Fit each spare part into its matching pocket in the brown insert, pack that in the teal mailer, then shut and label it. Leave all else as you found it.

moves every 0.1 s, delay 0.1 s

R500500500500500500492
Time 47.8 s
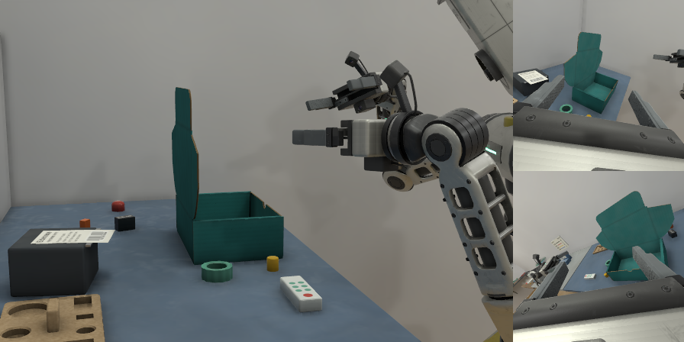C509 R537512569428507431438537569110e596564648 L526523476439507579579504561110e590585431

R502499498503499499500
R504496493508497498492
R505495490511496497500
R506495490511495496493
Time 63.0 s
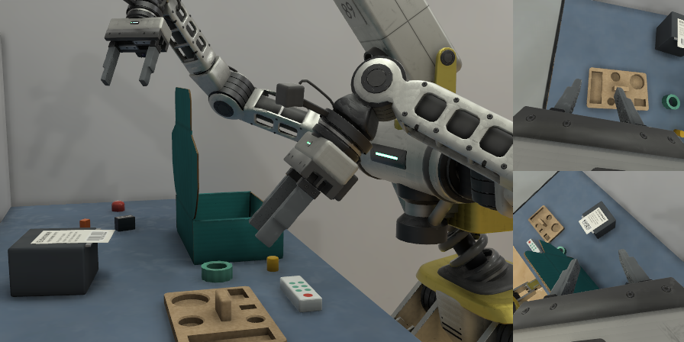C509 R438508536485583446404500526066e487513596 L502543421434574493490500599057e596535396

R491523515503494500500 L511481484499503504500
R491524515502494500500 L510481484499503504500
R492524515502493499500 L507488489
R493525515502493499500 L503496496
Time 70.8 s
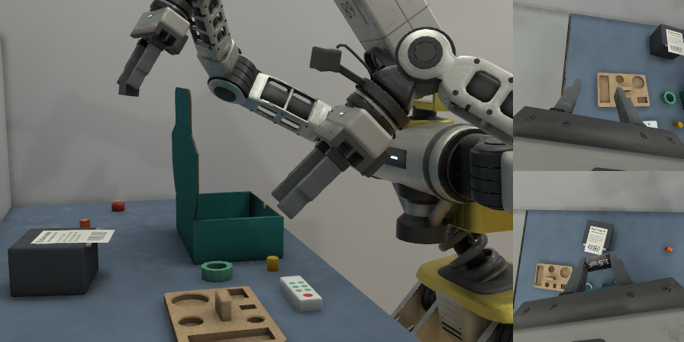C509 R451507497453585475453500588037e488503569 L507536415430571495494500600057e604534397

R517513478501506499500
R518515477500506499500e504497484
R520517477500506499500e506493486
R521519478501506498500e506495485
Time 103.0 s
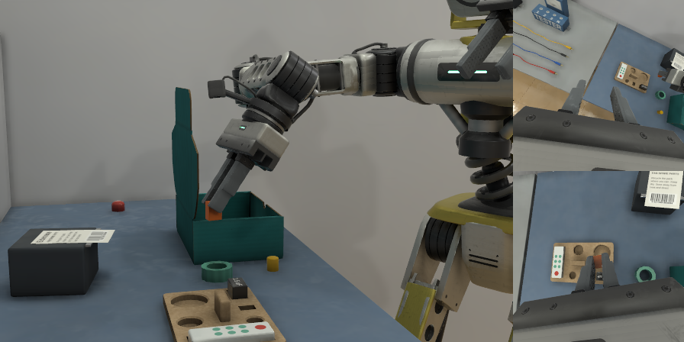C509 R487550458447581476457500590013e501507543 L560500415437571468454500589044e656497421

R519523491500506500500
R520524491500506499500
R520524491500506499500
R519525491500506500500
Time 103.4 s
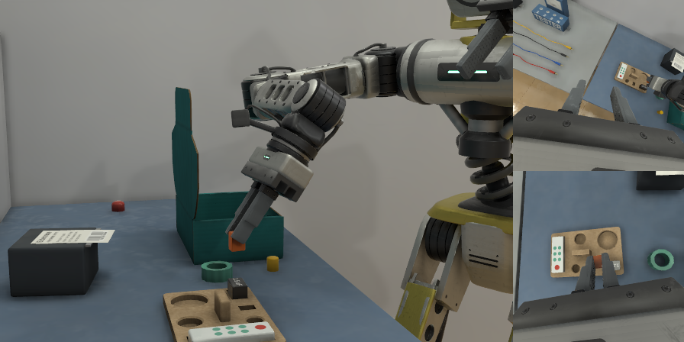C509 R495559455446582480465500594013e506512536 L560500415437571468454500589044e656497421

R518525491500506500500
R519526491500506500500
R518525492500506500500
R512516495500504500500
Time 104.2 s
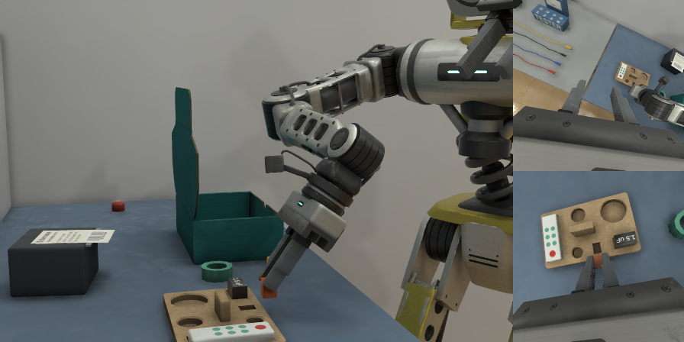C509 R504572451444582486475500597013e515519528 L560500415437571468454500589044e656497421

hold
R495501498503500498500
R487503496509501495500
R483504495511501493500
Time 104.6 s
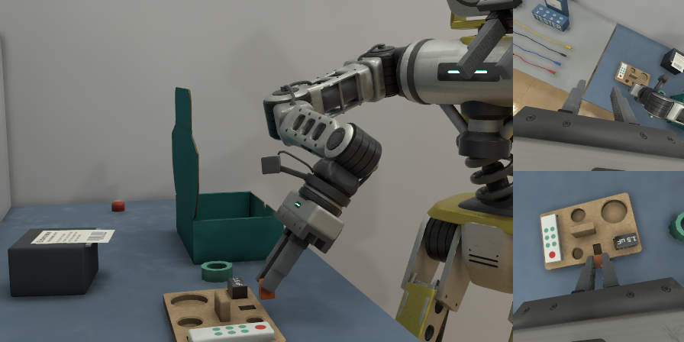C509 R500572449448585493476493597013e517518525 L560500415437571468454500589044e656497421

R485506495509500494500
R488506496506500496500
R493504496
R497503497498500502500
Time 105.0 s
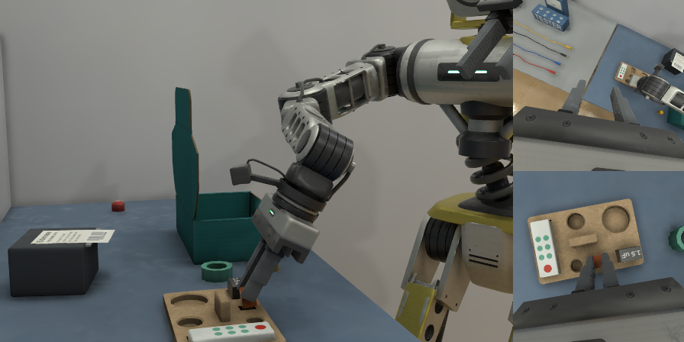C509 R496575448453588500475487596013e523517520 L560500415437571468454500589044e656497421

R499503499493500505500
R500504501490500506500
R500504502490500506500
R501503502492500505500
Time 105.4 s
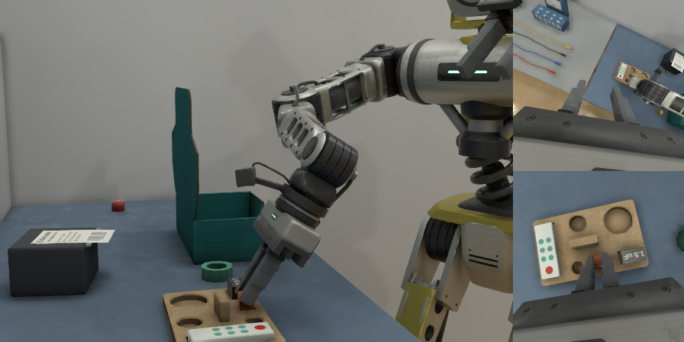C509 R496576448446584489476497597013e518519525 L560500415437571468454500589044e656497421

hold
hold
hold
hold
hold
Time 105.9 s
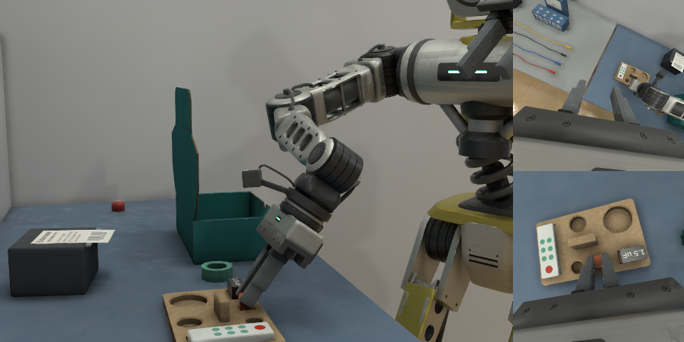C509 R496576448444582486476500597013e516520526 L560500415437571468454500589044e656497421

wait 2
R500502500
R500503500499500500511 L499501502
R500503500 L493509511500503500500
R500501500500500500500 L487517520500505500500
R500501500 L485519523500506500500
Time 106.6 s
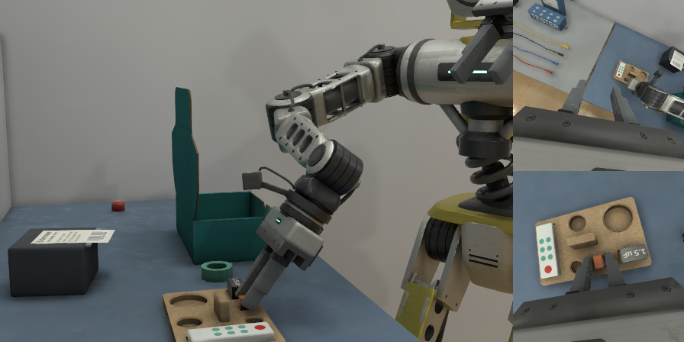C509 R496577448444582486476500597024e516520526 L557504420436571470457500590044e654499421

L486518522500506500503
L486517522500506500500
R500498500 L486518521500506500500
R498487501 L486518521500506500500
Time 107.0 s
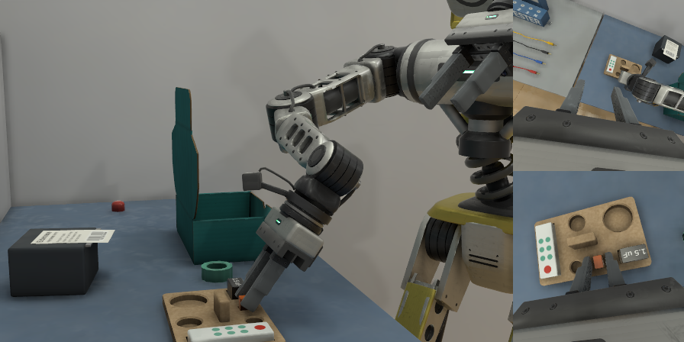C509 R496577448444582486476500597024e517520526 L550512430433571476466500594047e650501420

R495474502500500499503 L487517521500505500500
R485466507500501498500 L487516522500505500500
R475464511501503498500 L487517522500506500500
R468464515501503498500 L486518522500506500500
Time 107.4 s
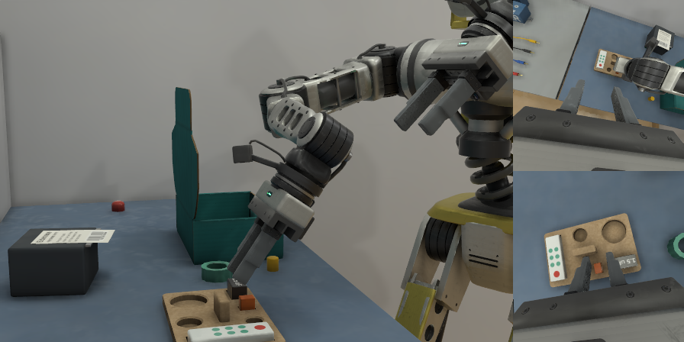C509 R490564451446583487478500597027e512514529 L546518438432571481473500596047e644505420

R468465515501503497500 L486517521500506500500
R471471515 L486517521500505500500
R475476513500502498504 L487517521500505500503
R474476515500503499500 L487517521500506500500e485506502
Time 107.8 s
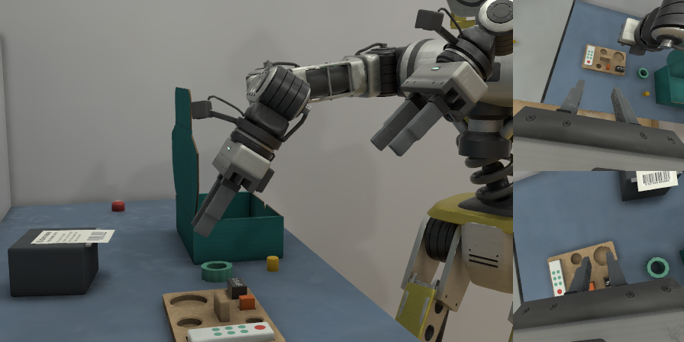C509 R478552457448585490481500598031e506507535 L540526447431571486480500598047e638509421

R471474517500503499500 L487517522500506500500e485505502
R472475518500502499500 L487517521500505500500
R474478518501502499504 L487517521500505500500
R476481518501502499500 L487517521500506500500
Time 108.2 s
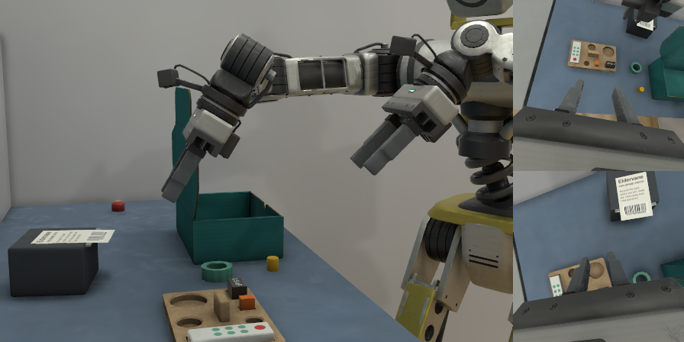C509 R466541464449586492484500599035e503502540 L534533456430571492489500599050e631512422

R477483518500502499500 L487517521500506500500
R476484520 L486517521500506500500
R475484523500501500505 L486517522500506500503
R476484524500501500500 L487517521500505500500
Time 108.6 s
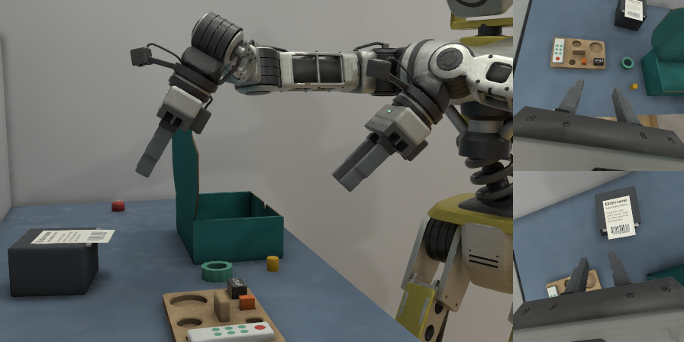C509 R456534473450586493486500599040e499499546 L528540465430571498497500600053e624516424

R477486525500501500500 L487517521500505501500
R479489524 L487517522501506500500
R481491524500501501504 L487517522500506500500
R482492525 L487517521500505500500
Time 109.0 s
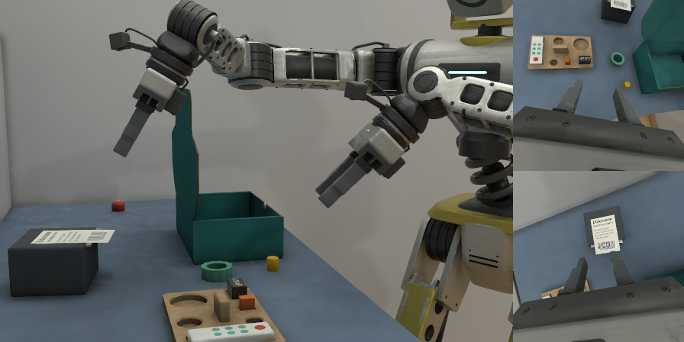C509 R446529485449586494488500599044e497497554 L522549476430571504506500600053e617521428

R482493527500500501503 L487518521500505500500
R483494528 L487517521500506500500
R484495527500500501500 L488516520500505500500e487505508
R490496518 L493510512500503500500
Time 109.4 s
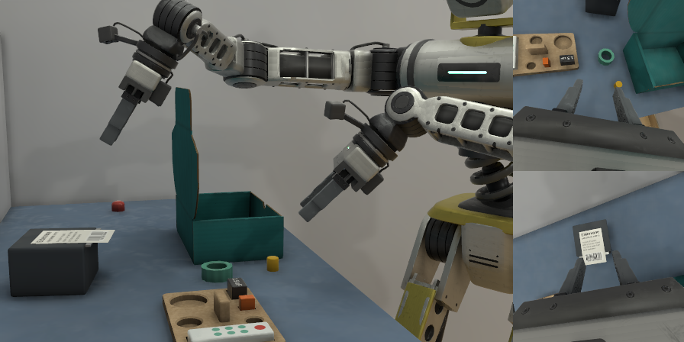C509 R440526495448585493487500599047e494496564 L517555483430571509513500599053e610525432

hold
L500500500
hold
R499500502500500500503 L499501502
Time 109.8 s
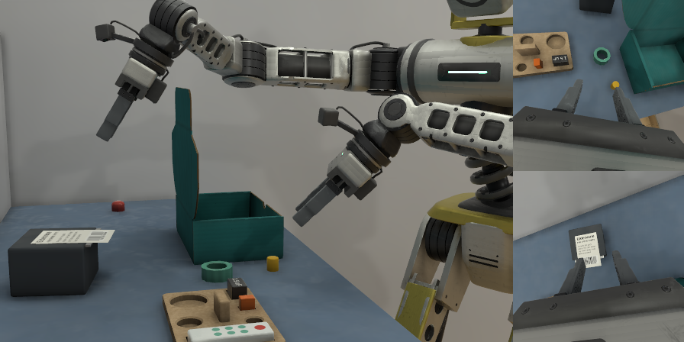C509 R439526497448585493487500599047e494496565 L517556484430571510514500599053e610525433

R494499513500499501500 L495507509500502500500
R488498526 L490514517500505500500
R485498533500499501500 L487517521500506500500
R486498532500498501504 L486517522500506500500
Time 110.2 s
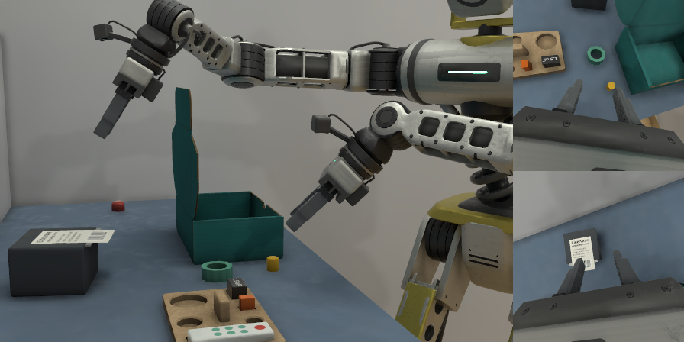C509 R434525507447584492486500599054e493497573 L512562491431571514521500598053e606527436

R488498530500498502500 L486518523500506500500
R488498530 L486518523500506501500
R488499531499499502500 L491512515
R489500532499498502505
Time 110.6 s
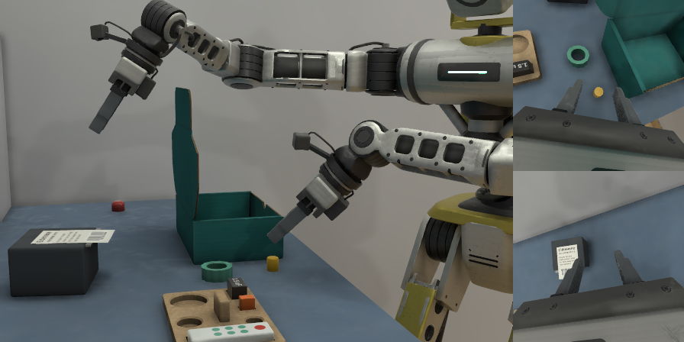C509 R429525520445583491484500599059e493498585 L508568499432571519527500596053e600531442

R489500534500498502500 L500500500500500500500
R489501535500498501500
R489503535500498501500
R490503534500499502503
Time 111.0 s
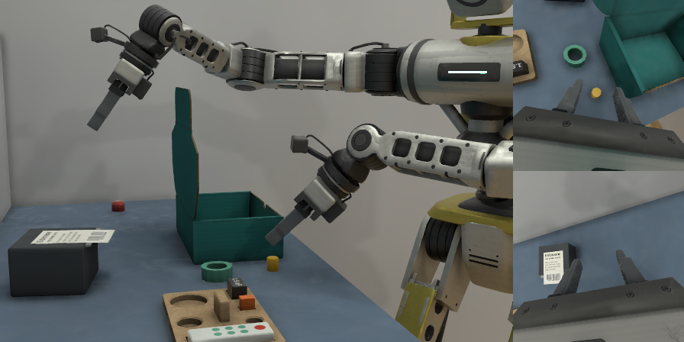C509 R425525533444582489481500598059e496499597 L508568499432571519527500596053e600531442

R491503532500499502500
R492504532499498502500
R492506534499498502500
R492507537500499502500
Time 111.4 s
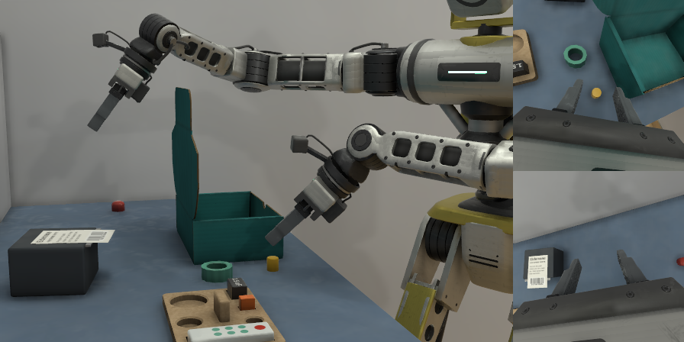C509 R421527547441580487479500598062e500500608 L508568499432571519527500596053e600531442

R492509537500499502500
R493510536499499502500
R494512534499499502500
R495512532500499502500
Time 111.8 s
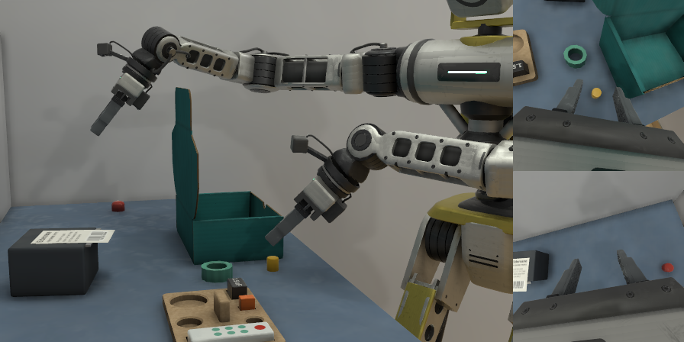C509 R419531563439578485477501597062e505501618 L508568499432571519527500596053e600531442

R495516534500499502500
R496519537499499502500
R497520536499499502500
R498519532500499502500
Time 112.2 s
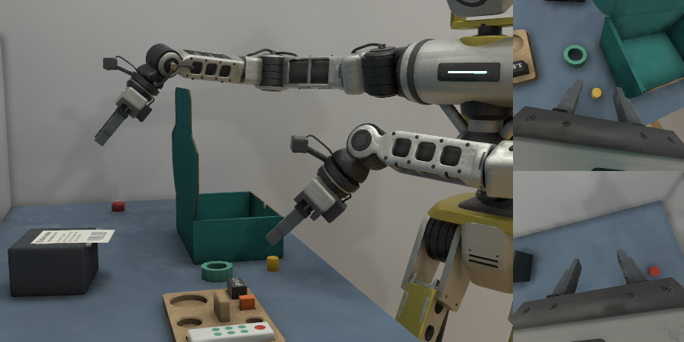C509 R417538578437576484476501597062e512500626 L508568499432571519527500596053e600531442

R498522532500500502500
R499526533499500502500
R500527533499500503500
R502529532
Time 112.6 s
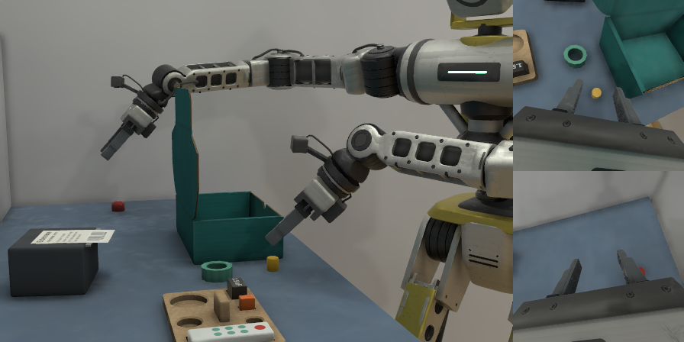C509 R416549591435574483475500597062e517499631 L508568499432571519527500596053e600531442

R503534534500500502500
R503538536499500502500
R503536533499500502500
R503530527500500502500
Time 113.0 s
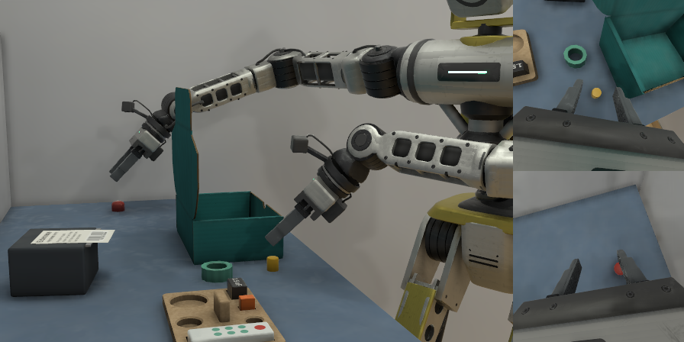C509 R418564606433572482475501597062e519498634 L508568499432571519527500596053e600531442

R502517515
R501506505
hold
hold
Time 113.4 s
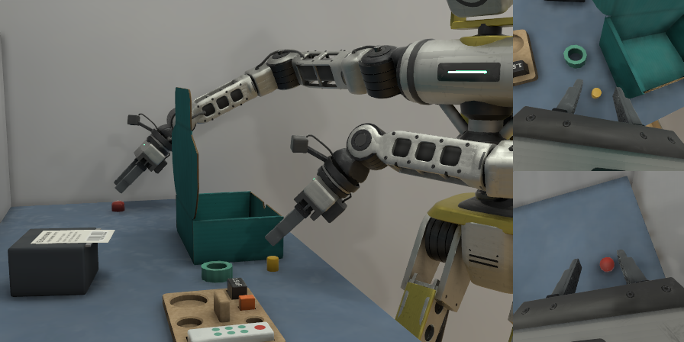C509 R418568610432571482475500597062e519498634 L508568499432571519527500596053e600531442

L497511502500500500484
L494523503500500500478
L495526503
L498521502
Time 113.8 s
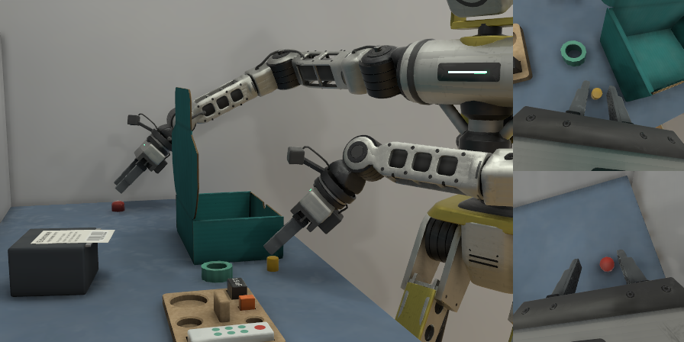C509 R418568610432571482475500597062e519498634 L506575500432571519527500596031e600535444

L500513500
hold
hold
L500500500500500500469
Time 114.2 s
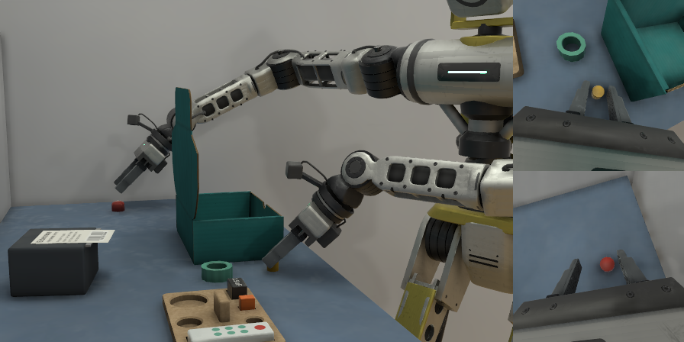C509 R418568610432571482475500597062e519498634 L506578500432571519527500596028e600536445

hold
hold
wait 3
L500488499
L500477496e497485492
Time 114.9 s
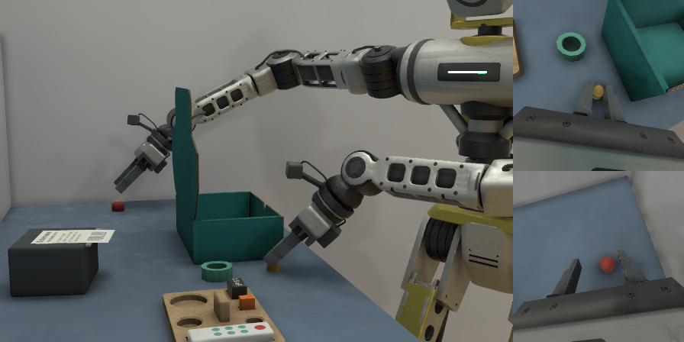C509 R418568610432571482475500597062e519498634 L506578500432571519527500596018e600536445

L500478488
L501486482
L501491478
L501493477
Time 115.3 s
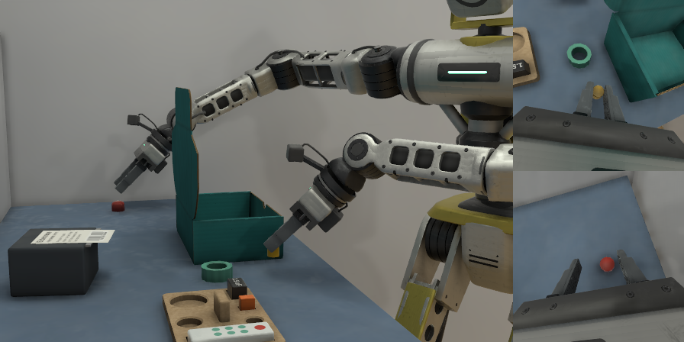C509 R418568609432571482475500597062e519498634 L506569493432571519527500596018e602530440

L500495476
L500495475
L501495475500499500500
L502495475
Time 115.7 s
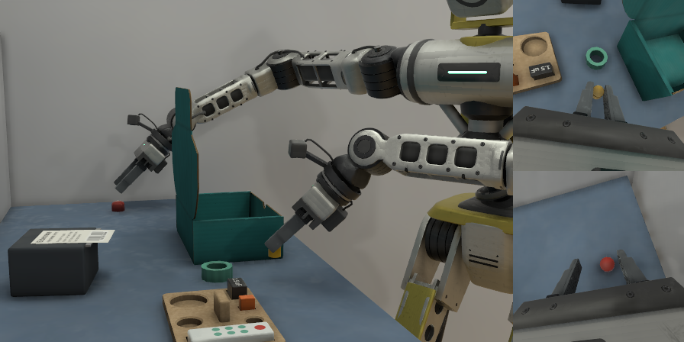C509 R418568610432571482475500597062e519498634 L506567483432571519527500596018e606527436

L501496475
L501496474
L501496475
L502496474
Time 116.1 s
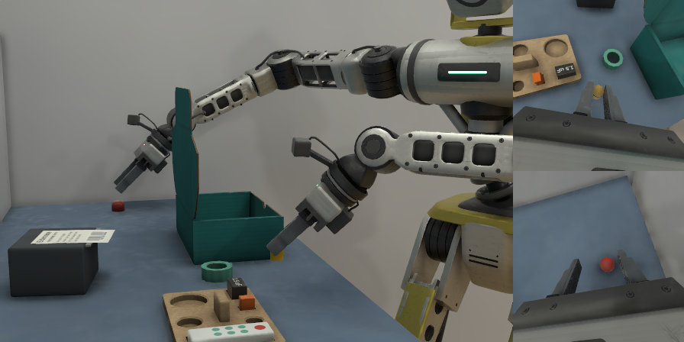C509 R418568610432571482475500597062e519498634 L507565472432571519526500596018e610525432

L502497474
L501497475
L501499474
L501500474e507494495
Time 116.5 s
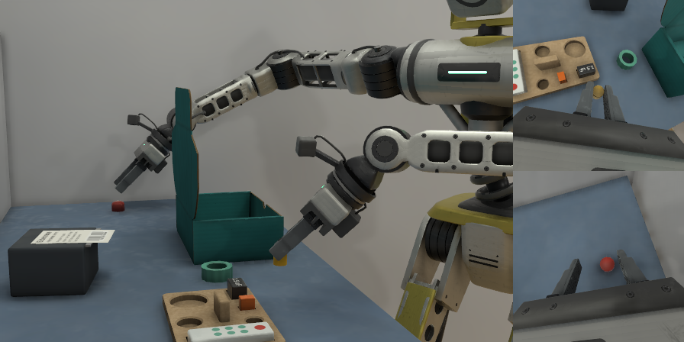C509 R418568610432571482475500597062e519498634 L507564463432571519526500596018e614523429

L500502474e506495496
L500503476e504497497
L499505477
L498506477
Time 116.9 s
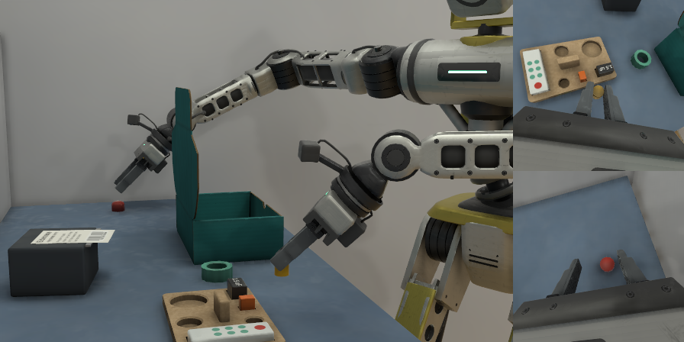C509 R418568610432571482475500597062e519499634 L508565452432571519526500596018e616521428

L497508478
L497510478
L496511477500501500500
L496510477
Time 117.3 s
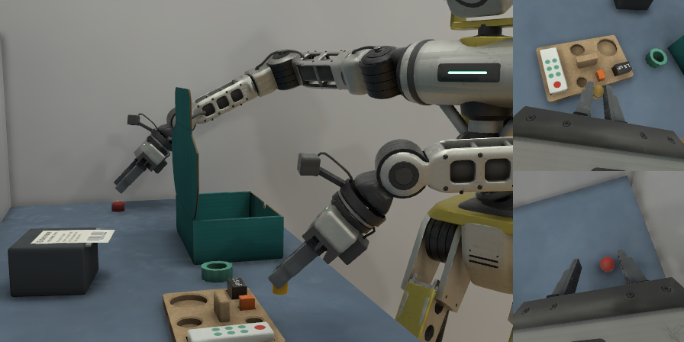C509 R418568610432571482475500597062e519498634 L506569441432571519527500596018e615523429

L497507485
hold
hold
L500500500
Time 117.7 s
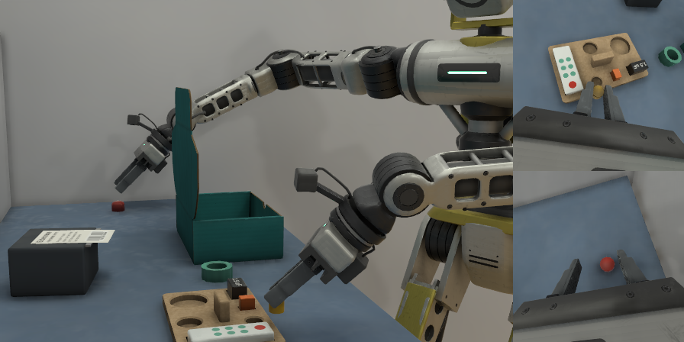C509 R418568610432571482475500597062e520498634 L505571437432571519527500596018e614524430

L499500499500500499500
L492503501498500493500
L484506503496500488500
L483507504496500488500
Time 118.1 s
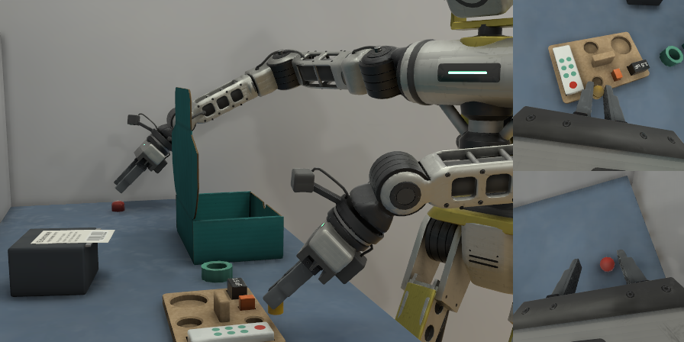C509 R418568610432571482475500597062e520498634 L502572438438577518528500596018e607522432

L487508502497500491500
L491506501499500495500
L493503502500500499500
L496502501501500505500
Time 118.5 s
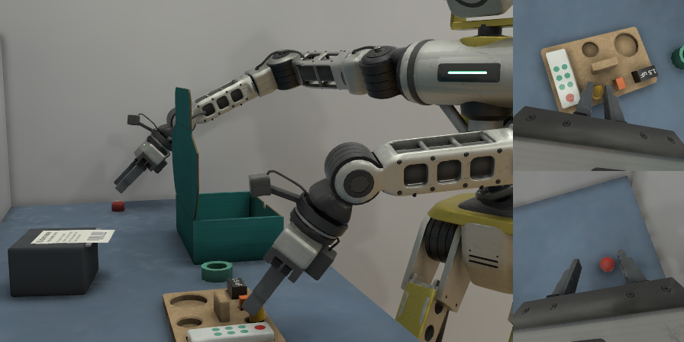C509 R418568610432571482475500597062e519498634 L497575439445582516528500596018e599520438

L499503500502500509500
L502503499504500511500
L502503500504500512500
hold
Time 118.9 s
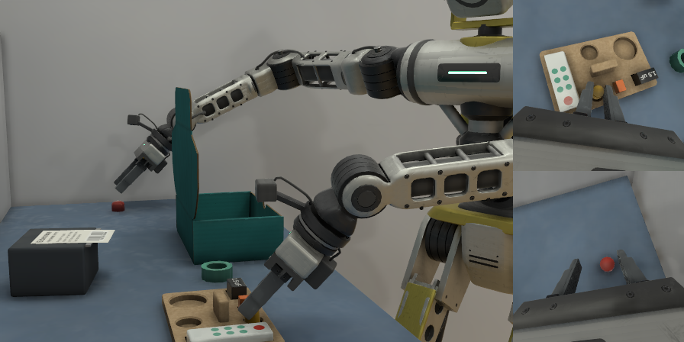C509 R418568610432571482475500597062e519498634 L498576439436574519528500596018e605526435

L501501500501500503500
L500499500
hold
hold
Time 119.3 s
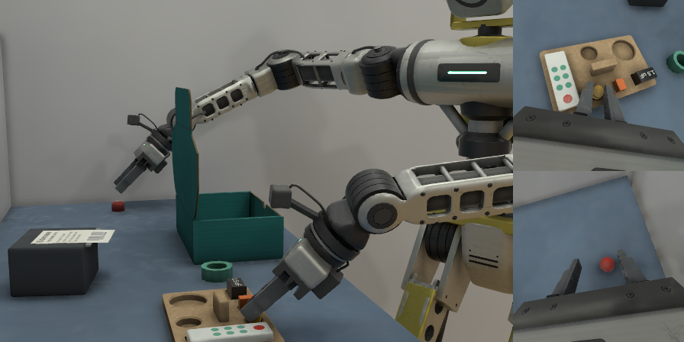C509 R418568610432571482475500597062e519498634 L498576439432570520528500596018e606527435

hold
R496511504500501501485 L500502500
R493522507500501501479 L501503500499500500511
R494526506500500500500 L501503500
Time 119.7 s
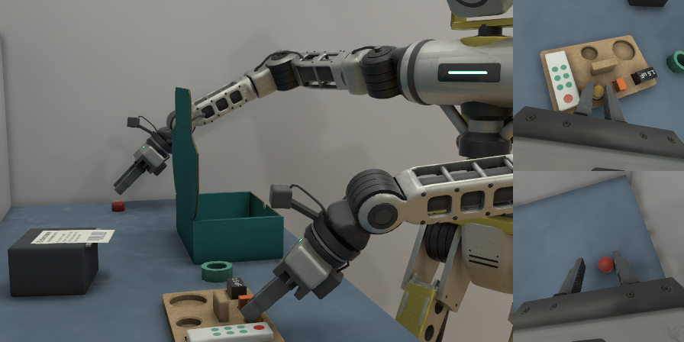C509 R417573611431571483476500597041e517500632 L498577438432571520528500596029e606527435

R498522504 L501501500500500500500
R500513502
hold
hold
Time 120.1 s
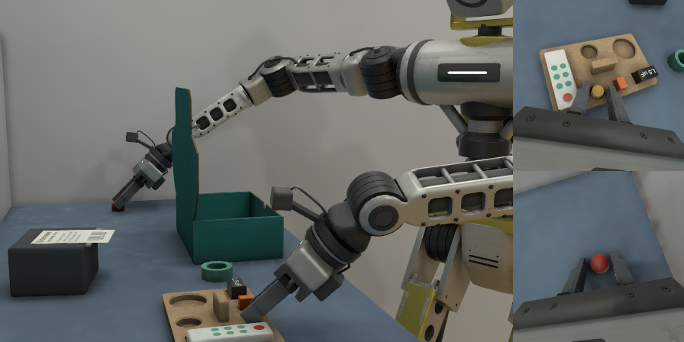C509 R416579612431571483476500597041e515502630 L498577439432571520528500596029e607527435

R500500500500500500460
hold
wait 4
L500498499
L500488498
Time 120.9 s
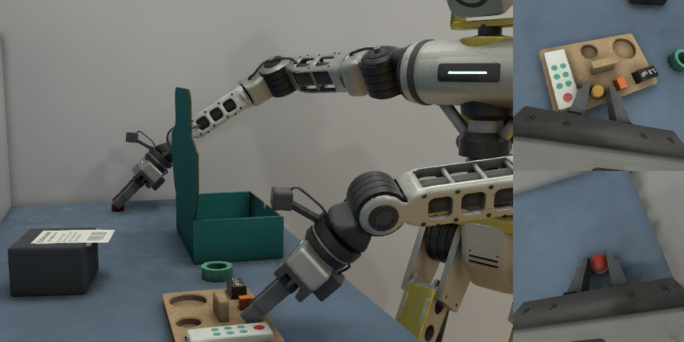C509 R416579612431571483476500597028e515502630 L498577438432571520528500596029e607527435

L502477497500499500503
L506477492500497500500
L510484486500495500503
L511488482500494500500
